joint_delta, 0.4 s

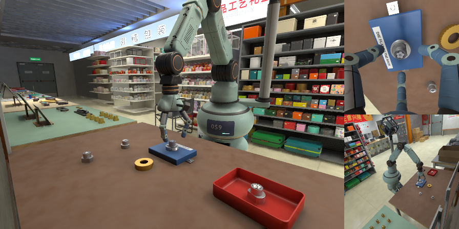R joints 15 30 107 4 35 44, 446 -119 79, 0 1 -100, 47 -88 -1, 69, tips 0 -44 147, 37 21 147, -36 21 147. Torso joints 274. Base. Camera 1007 132 280, -90 -39 -20, -40 92 -1

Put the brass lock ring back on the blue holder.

R505554378490569108505t500498500i503502500m498502500 B500500500
